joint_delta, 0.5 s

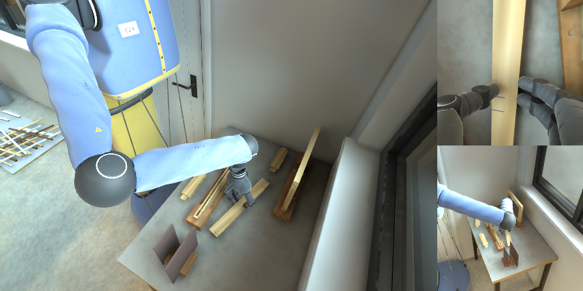R joints 72 25 -105 99 -68 -29 -12, 686 -54 33, 16 -2 -99, -98 11 -16, 28, tips 0 -28 175, 15 22 177, -15 22 177. Torso joints 924. Base. Camera 921 -528 929, -42 55 -72, 79 62 2

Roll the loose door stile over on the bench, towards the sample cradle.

R503460539331423760391485t500509498i500491497m500491497 B500500500
